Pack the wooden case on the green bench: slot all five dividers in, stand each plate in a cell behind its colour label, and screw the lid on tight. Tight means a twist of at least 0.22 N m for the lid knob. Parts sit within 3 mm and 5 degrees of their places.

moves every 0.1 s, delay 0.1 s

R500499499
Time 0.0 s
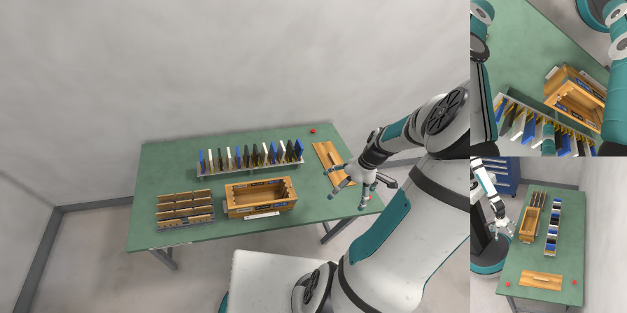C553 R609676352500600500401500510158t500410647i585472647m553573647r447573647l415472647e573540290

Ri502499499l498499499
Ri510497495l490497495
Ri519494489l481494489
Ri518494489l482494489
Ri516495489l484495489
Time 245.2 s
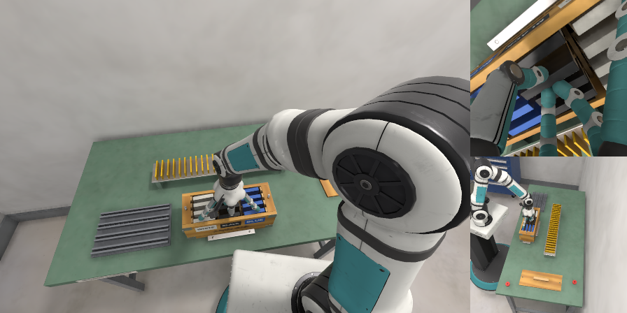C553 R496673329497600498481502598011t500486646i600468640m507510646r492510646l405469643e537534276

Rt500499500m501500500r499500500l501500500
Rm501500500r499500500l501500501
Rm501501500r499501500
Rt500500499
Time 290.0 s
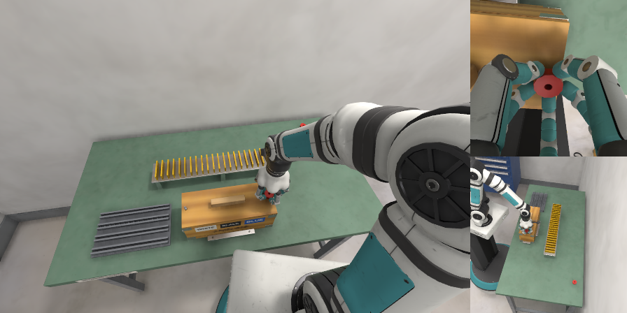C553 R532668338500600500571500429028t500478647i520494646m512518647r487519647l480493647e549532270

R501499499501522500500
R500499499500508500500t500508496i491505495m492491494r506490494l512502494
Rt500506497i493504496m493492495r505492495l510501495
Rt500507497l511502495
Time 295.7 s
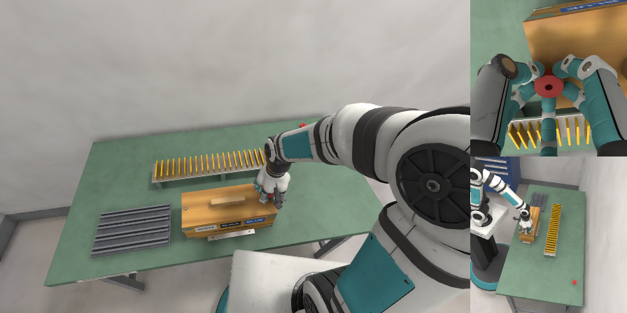C553 R532668338500600500448500586028t500479646i520493646m513519646r488518646l480493647e549532270

R501499500500553500500
R501499500500552500500t500509496i489505494r505489494
R501499500500552500500
R501499500500552500500
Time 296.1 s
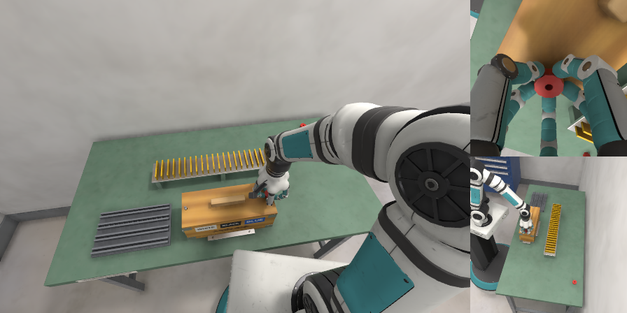C553 R532668338500600500525500597028t500479646i520493646m513519646r488518646l480493647e549532270

R501499499501552500500
R501499499501552500500
R501499499500552501500
R501499500500553501500
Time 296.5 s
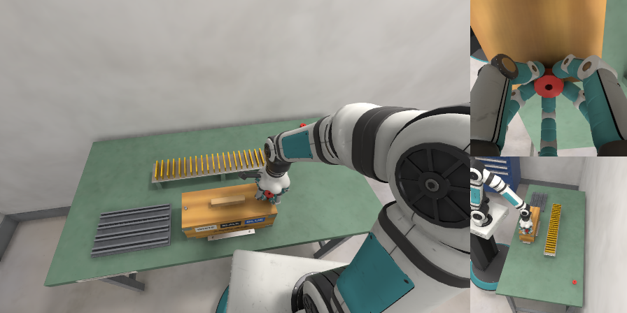C553 R532668338500600500586500551028t500479646i520493646m513519646r487517646l480493647e549532270

R501499499500553500500
R501499499500552499500
R501499499500552500500m493489494r505489495l513504494
R501499499500552500500
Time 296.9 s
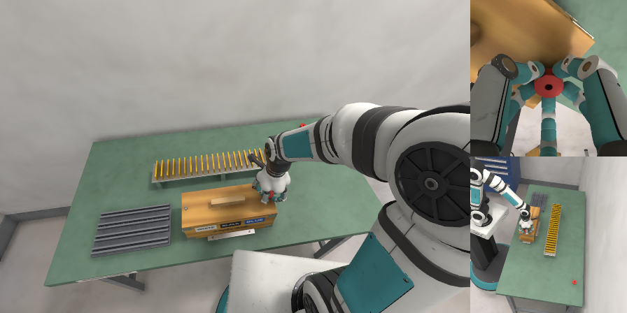C553 R532668338500600500596500474028t500478646i520493646m513519646r487517646l480493647e549532270

R501499499500550500500
R501499499500542500500
R501499499500532500500
R501499499500517499500
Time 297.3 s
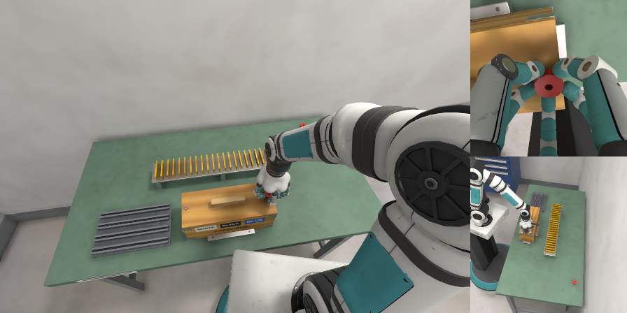C553 R532668338499600500555500416028t500478646i520493646m513518646r487517646l480493647e549532270

hold
hold
R501499499500501500500t500508496i491505495m494490494r504490494l512504494
R501499499500499500500t500504499i496502498m497495498r502496498l505502498
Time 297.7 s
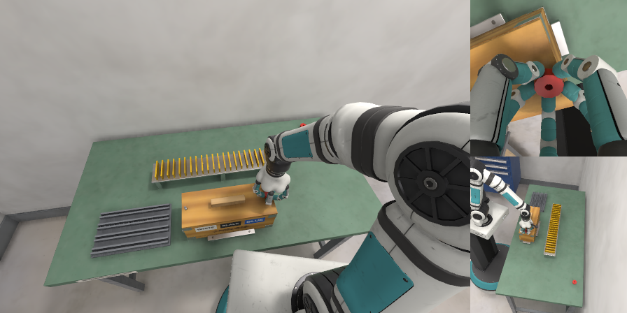C553 R532668338500600500542500409028t500478646i520493646m513518646r487517646l480493647e549532270

R501499499501486500500t500499500i500499500m500501500r500500501l500500501
R501499499501471500500r500501500l499500500
R501499499500459500500i501500500m501500500r500501500
R501500499500452500500t500499499i501500499m501500499r500501499l499500499
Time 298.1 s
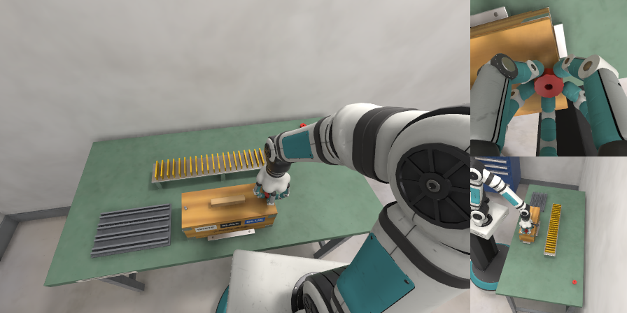C553 R532668338500600501560500420031t500477647i522493647m514520647r486518647l479492648e549532270

R501500499500449500500t500498500i502499500m502501500r499502500l498500500
R501499499500447500500t500496500i503498500m502503500r498503500l497500500
R501499499500447500500t500497500m501502500r498503500l497500500
R501499500500448500500r499502500
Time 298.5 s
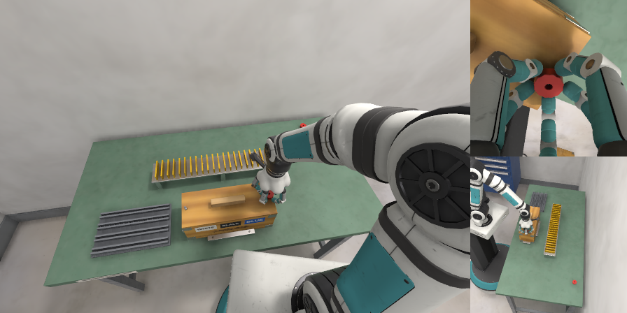C553 R532668338500600500599500483035t500475647i524492646m515521647r485520647l477492648e549532270

R501499500500448500500l498500499
R501499499500448500500
R501499499500448500500
R501499499500448500500
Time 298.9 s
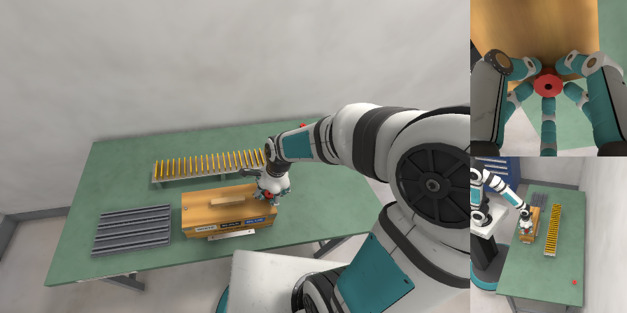C553 R532668338500600500581500558038t500473646i525492647m516522646r484522647l474491647e549532270

R501500500500448500500
R501500500500448500500
R501499499500448500500
R501499499500448500500
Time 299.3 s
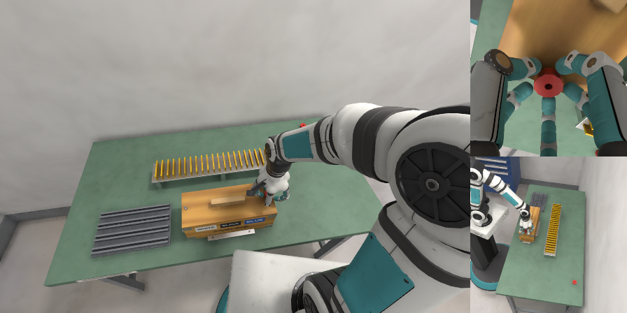C553 R532668338500600500516500599038t500473646i525492647m516522646r484522647l474491647e549532270

R501499499500448500500
R500499499500447500500
R500499499500447500500
R501500500500448500500
